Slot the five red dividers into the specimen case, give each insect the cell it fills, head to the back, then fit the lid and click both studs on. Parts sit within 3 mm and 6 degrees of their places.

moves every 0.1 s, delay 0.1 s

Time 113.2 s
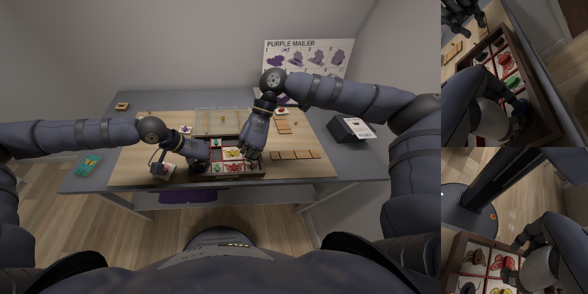C554 R524603319486599504475500403014t515526624i515568625m507543574r490540566l479539560e604553310 L482620315502600500401502490002t516465624i516441626m507455562r490457556l478458551e383556289

Lt500503500i500497500
Lt500505500i500496500m500500501
Lt500507500i499494500m500500502r500501502l500501504
Lm500501504r500502506l500501503
Li499497500m500501506r500501504l501502506
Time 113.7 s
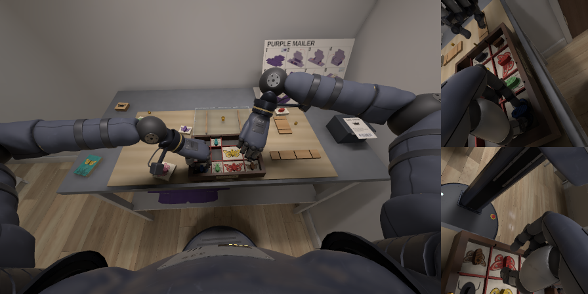C554 R524603319486599504475500403014t515526624i515568625m507543574r490540566l479539560e604553310 L482620314502600500401502490010t515471624i516436626m507455563r490457556l478459552e383556289

Lm500503506r500502506l501501504
Lm499501506l500500503
L500499500m499500505l500500502
Lr500500502
L500496500r500500502
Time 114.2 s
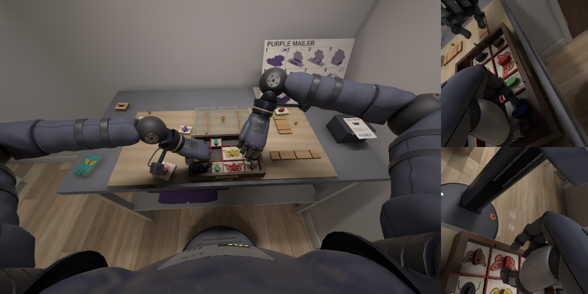C554 R524603319486599504475500403014t515526624i515568625m507543574r490540566l479539560e604553310 L482620314502600500401502490013t515473624i515433626m506457572r490460564l478460558e383556289

L500493500
L499487500
L496482503500503500500
L487483514500513501500
L477488525500523501500
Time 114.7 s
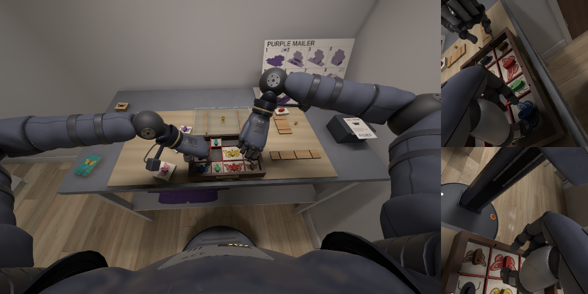C554 R524603319486599504475500403014t515526624i515568625m507543574r490540566l479539560e604553310 L481614315502600501400502492014t515473624i515433626m506457574r490460566l478461559e382554288

L469492534499531501500
L464497537499536501500
L464503538500537500500
L465508537500536501500e526503523
L469510532500532501500
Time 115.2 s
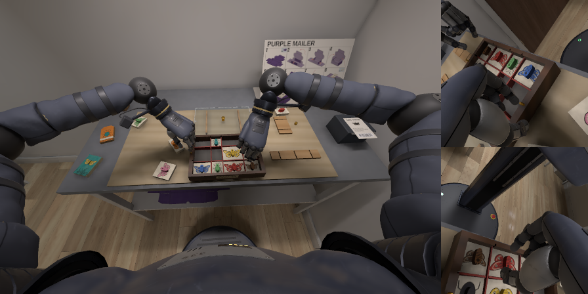C554 R524603319486599504475500403014t515526624i515568625m507543574r490540566l479539560e604553310 L464611332501600500412501547014t515473624i515433626m506457574r490460566l478461559e387557293

L475511526501526501500
L483512517501517502500
L489510510500510502500
L495506505
hold
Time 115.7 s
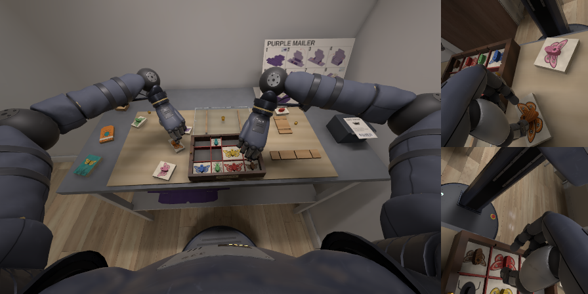C554 R524603319486599504475500403014t515526624i515568625m507543574r490540566l479539560e604553310 L452616344501600499438501578014t515473624i515433626m506457574r490460566l478461559e398558301

hold
hold
L499509500501500500500t500496500i500506500
L499516500
L499512499t499496500i500506500
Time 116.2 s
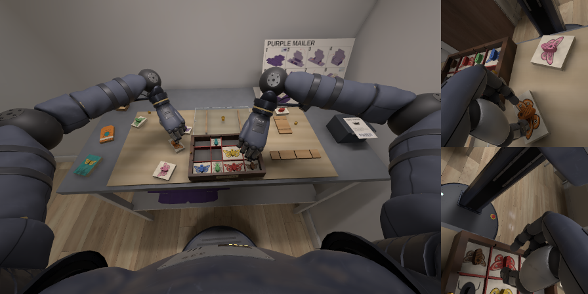C554 R524603319486599504475500403014t515526624i515568625m507543574r490540566l479539560e604553310 L452618345500600500439500579013t515473624i515434626m506457574r490460566l478461559e399559302

Lt500496500i501506500
L500500500i501506500
Lt500496500i501506500
Lt500496500i500505500
Lt500497499i500505498
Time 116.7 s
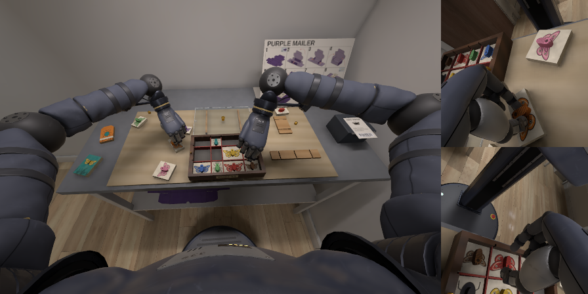C554 R524603319486599504475500403014t515526624i515568625m507543574r490540566l479539560e604553310 L452621345500600500439500579003t515467624i516442626m506457574r490460566l478461559e399561302

Lt500493497i501509496m500500498r500500498l501500498
Lt501489496i502512495m500500497r500500497
L500497500r500500497l501500497
L500492500t501488497m500500497r500500497
L500484500m500500497r500500497l500500498e498489500
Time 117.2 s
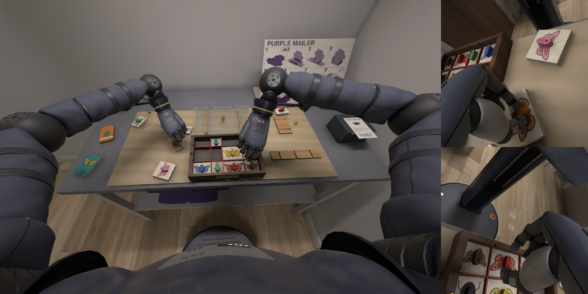C554 R524603319486599504475500403014t515526624i515568625m507543574r490540566l479539560e604553310 L452621344500600500439500579001t515467624i516445625m506456571r490460563l479461557e399561302

L503477499m500500497r500500497l500500498
L516475500500493501500m500500497r500500497l500499498
L531478500500485500500
L545484500500478500500m500500497r500499497l500499498
L554488501500474500500e509492506
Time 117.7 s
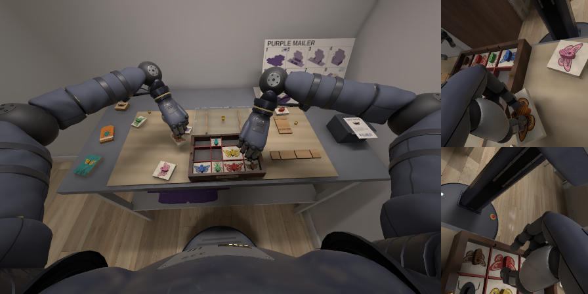C554 R524603319486599504475500403014t515526624i515568625m507543574r490540566l479539560e604553310 L459610345500600500430500572001t515466624i516444626m506456567r490460559l479460554e399555302

L558492501501472500500m500500497l500499498
L560496500501471499500r499499499
L560499500500471499500
L558501500500471499500m500499499r500498499e520489510
L552504500501474499500
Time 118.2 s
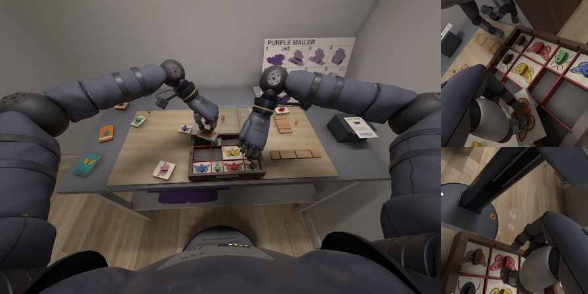C554 R524602319486599504475500403014t515526624i515568625m507543574r490540566l479539560e604553310 L490605345499600500404499527001t515466624i516444626m506456564r490459557l478459551e406552307

L543507500501479499500
L528510500501486499500
L515510501501492500500
L506507500
hold
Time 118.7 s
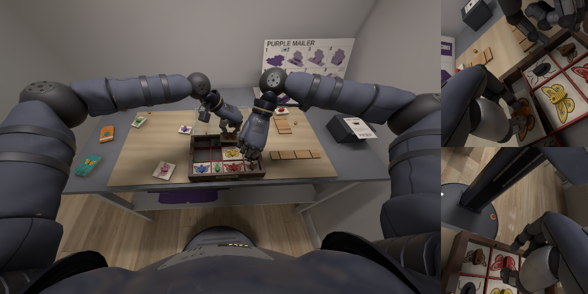C554 R524603319486599504475500403014t515526624i515568625m507543574r490540566l479539560e604553310 L509610346499600500400499494002t515466624i516444626m506455563r490457556l478459551e416549311

L500500500501500499500
hold
hold
L501500500
L501502500500497500500
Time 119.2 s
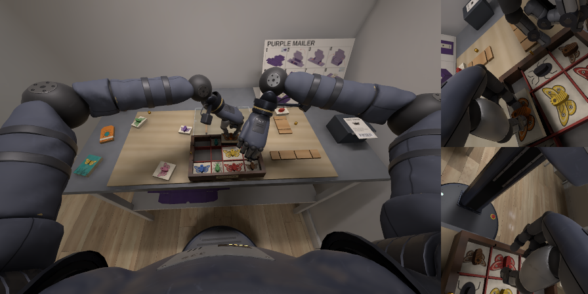C554 R524603319486599504475500403014t515526624i515568625m507543574r490540566l479539560e604553310 L510611346500600501400500493002t515466624i516444626m506455563r490457556l478459551e416550311

L502504500500495500500
L501505500500496501500
L500505500
L500505501
L500505502
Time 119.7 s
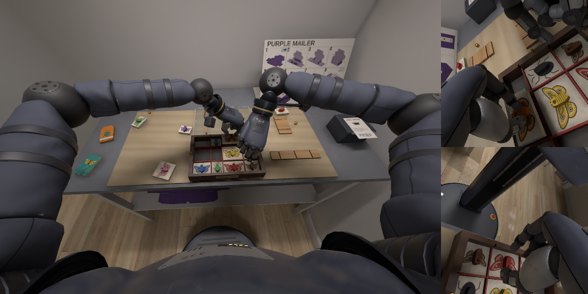C554 R524603319486599504475500403014t515526624i515568625m507543574r490540566l479539560e604553310 L510613346499600501401499488002t515466624i516444626m506455563r490457556l478459551e417549311

L500505502
L500505500
L500505499e500501500
L500505499e500499500
L500505500e500500500
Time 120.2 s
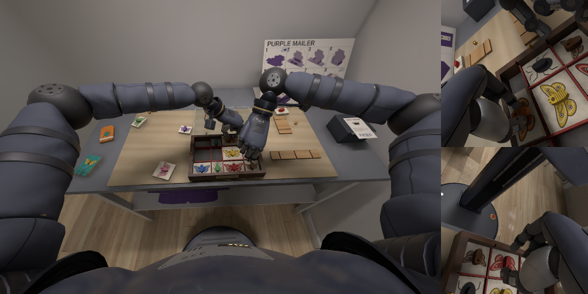C554 R524603319486599504475500403014t515526624i515568625m507543574r490540566l479539560e604553310 L510616346499600501401499488002t515466624i516444626m506455563r490457556l478459551e417551312

L500506500t503489496
L500506500
L500505500
L499505500
L499505500
